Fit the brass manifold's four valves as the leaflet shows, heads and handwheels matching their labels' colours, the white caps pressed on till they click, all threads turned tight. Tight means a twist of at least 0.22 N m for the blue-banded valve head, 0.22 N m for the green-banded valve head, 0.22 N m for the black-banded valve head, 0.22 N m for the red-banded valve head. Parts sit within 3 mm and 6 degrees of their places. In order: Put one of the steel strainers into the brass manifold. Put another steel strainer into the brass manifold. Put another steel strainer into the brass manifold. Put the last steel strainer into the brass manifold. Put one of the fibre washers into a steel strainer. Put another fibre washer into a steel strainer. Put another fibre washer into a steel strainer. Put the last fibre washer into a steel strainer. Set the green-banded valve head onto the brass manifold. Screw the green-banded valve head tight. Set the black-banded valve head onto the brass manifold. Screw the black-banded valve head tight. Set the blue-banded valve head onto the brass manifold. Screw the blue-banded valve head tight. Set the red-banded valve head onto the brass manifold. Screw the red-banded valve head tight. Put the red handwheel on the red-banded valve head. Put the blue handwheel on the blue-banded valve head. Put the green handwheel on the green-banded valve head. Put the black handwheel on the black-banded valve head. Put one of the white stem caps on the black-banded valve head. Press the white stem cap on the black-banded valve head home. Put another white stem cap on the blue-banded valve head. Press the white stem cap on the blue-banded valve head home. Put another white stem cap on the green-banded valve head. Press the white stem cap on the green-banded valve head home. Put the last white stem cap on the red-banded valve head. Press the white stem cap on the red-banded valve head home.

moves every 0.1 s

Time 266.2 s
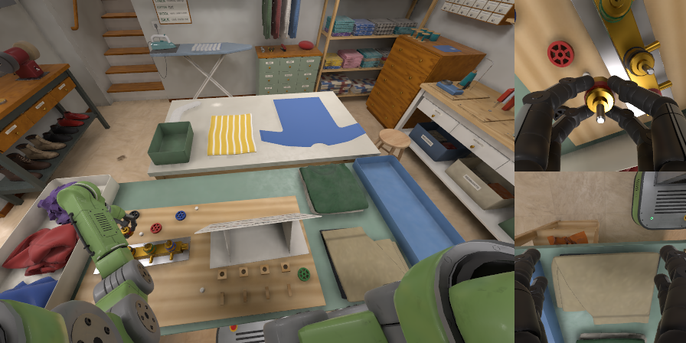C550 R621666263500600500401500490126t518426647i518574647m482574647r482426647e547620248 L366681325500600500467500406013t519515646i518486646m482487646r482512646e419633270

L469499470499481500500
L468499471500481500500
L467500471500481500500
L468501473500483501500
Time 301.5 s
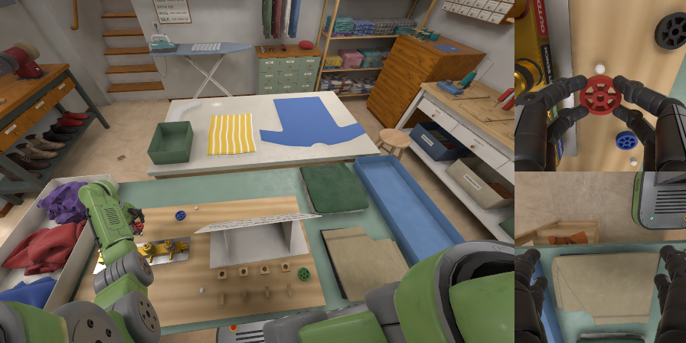C550 R621666263500600500401500490126t518426647i518574647m482574647r482426647e547620248 L369689333500600501483499599026t519520646i518478646m482480645r482522646e419629275

L478470467
L480472464m500509498
L482473462
L484477462
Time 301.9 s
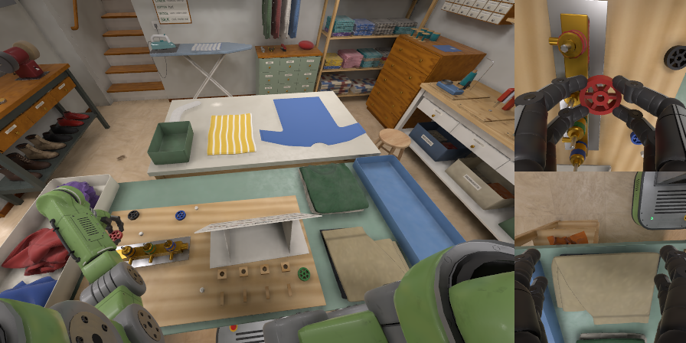C550 R620666263500600500401500490126t518426647i518574647m482574647r482426647e547620249 L360677318500600501483499598026t519520646i518478646m482480646r482522646e417628268

L486483466
L490493476
L493503485
L497504493
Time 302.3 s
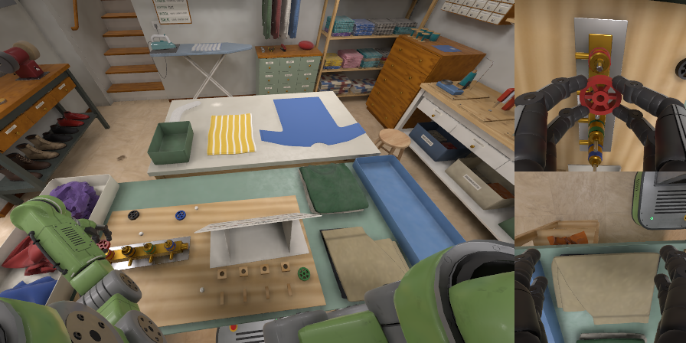C550 R620666263500600500401500490126t518426647i518574647m482574647r482426647e547620249 L356675309500600500483500598025t519519645i518478646m482480646r482522646e416628264

hold
hold
Lt499497499i501510497m501506498r501489497
L500500499i501510497m501507498r501489497
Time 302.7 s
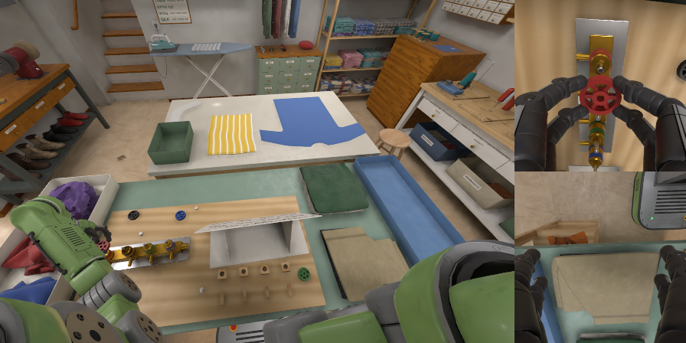C550 R620666263500600500401500490126t518426647i518574647m482574647r482426647e547620249 L356675309500600500483500599026t519520646i518478646m482479646r482522646e416628263

L493501498i501510497m501507498r501489497
L486502496i501510497m501508497r501489496
L487505496
L491508498
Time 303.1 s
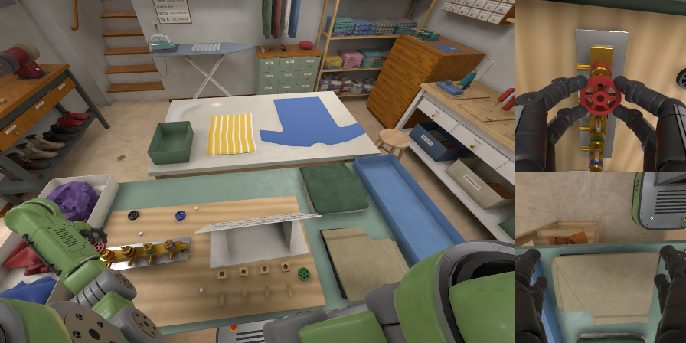C550 R621666263500600500401500490126t518426647i518574647m482574647r482426647e547620249 L351677308501600500483500599027t519521646i518478646m482478646r482522646e413627264

L496509499
L499508499
L501505498
hold
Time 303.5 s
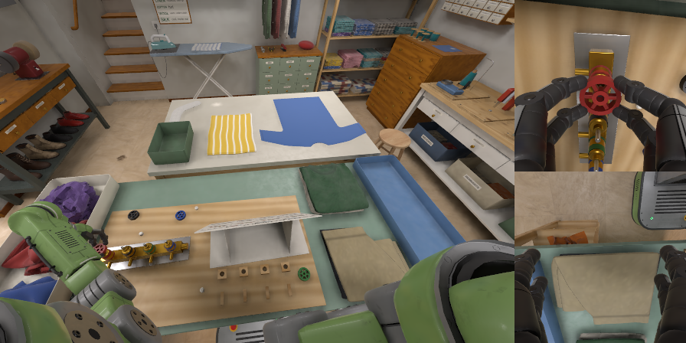C550 R620666263500600500401500490126t518426647i518574647m482574647r482426647e547620249 L350680308500600500483500599027t519521646i518478646m482478646r482522646e412628264

hold
hold
L501503500
L501506500
L501507499
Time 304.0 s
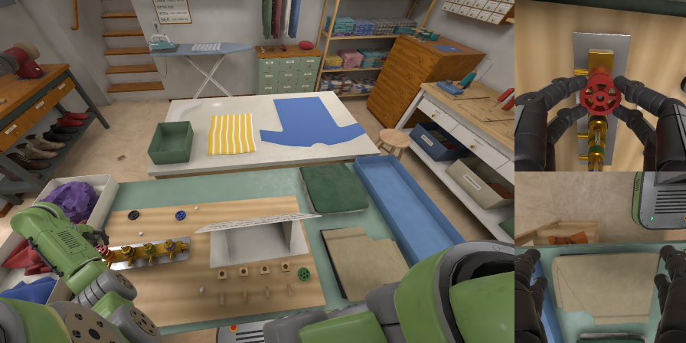C550 R621666263500600500401500490126t518426647i518574647m482574647r482426647e547620249 L350682308500600500483500599027t519521646i518478646m482478646r482522646e412628264

L501507499
hold
L500500499
hold
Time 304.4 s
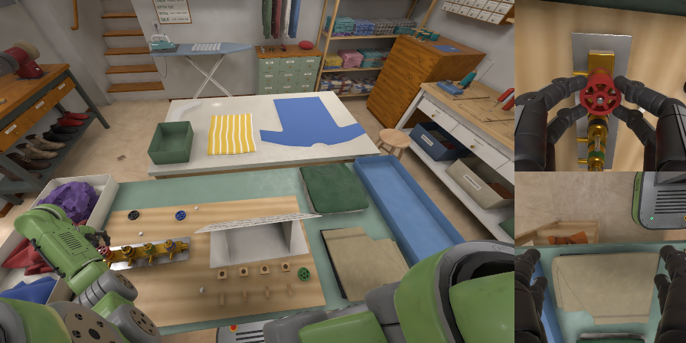C550 R621666263500600500401500490126t518426647i518574647m482574647r482426647e547620249 L350684308500600500483500599027t519521646i518478646m482478646r482522646e413629264

L501499499
Lt499496499i501507498m501507499r501492498
Lt500499499i500503499m500502499r500497499
Lt500501500i500499500m500499500r500501500
Lt500501500i500499500m500499500r500501500
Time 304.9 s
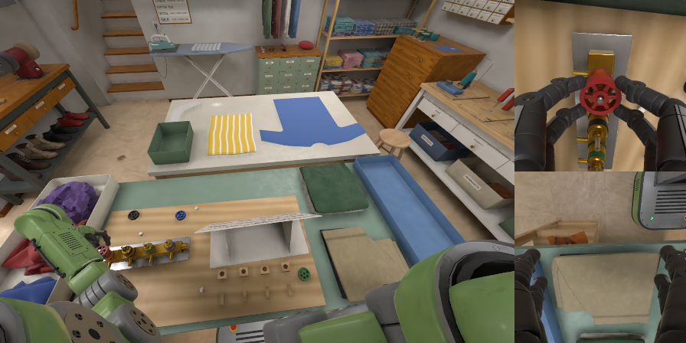C550 R621666263500600500401500490126t518426647i518574647m482574647r482426647e547620249 L350684308500600500483500599030t519523646i518477646m482476646r482524646e413629264

Lt500501500i500498500m500499500r500502500
Lt500502500i500498500m500498500r500502500
Lt500506500i500494500m500494500r500506500
Lt499508500i500493500m500493500r500506500
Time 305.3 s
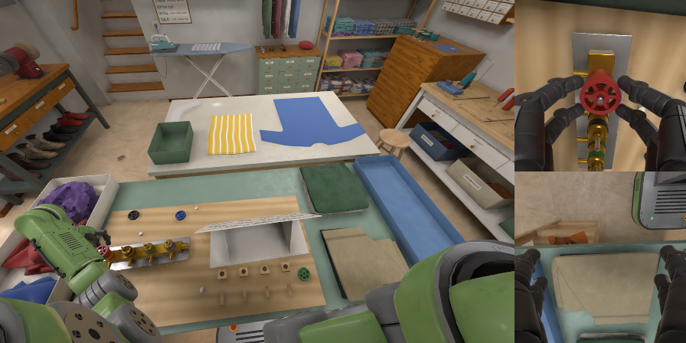C550 R621666263500600500401500490126t518426647i518574647m482574647r482426647e547620249 L350684308500600500483500599039t519527646i518473646m482473646r482528646e413629264

Lt499505500i500495500m500495500r500504500
hold
hold
hold
L501489499t500501500i500499500m500499500r500502500
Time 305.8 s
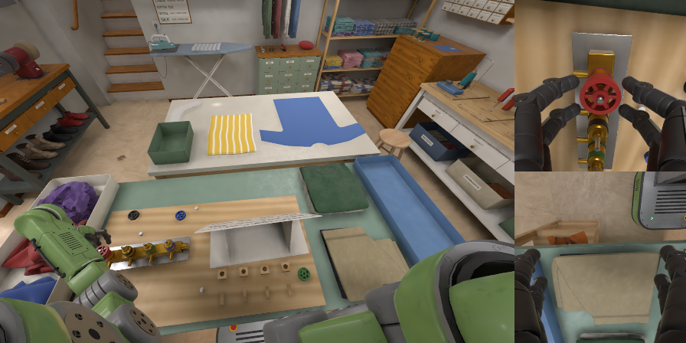C550 R621666263500600500401500490126t518426647i518574647m482574647r482426647e547620249 L350684308500600500483500599046t518531646i518469646m482469646r482531646e413629264

L503479501
L511477509r500501500
L521482517
L530490525
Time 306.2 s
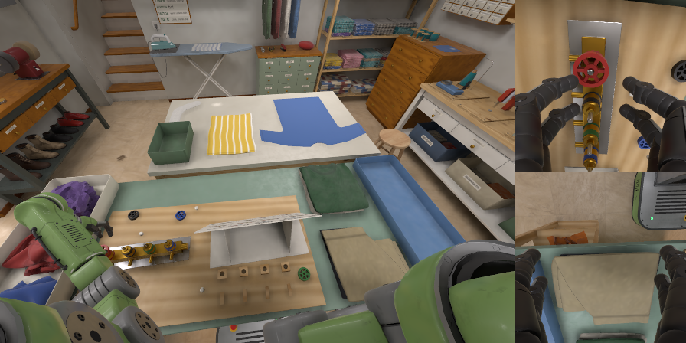C550 R621666263500600500401500490126t518426647i518574647m482574647r482426647e547620249 L356675314500600500483500599047t518532646i518468646m482468646r482532646e414627265

L536499531500500500500
L538506533
L538509532
L538510532
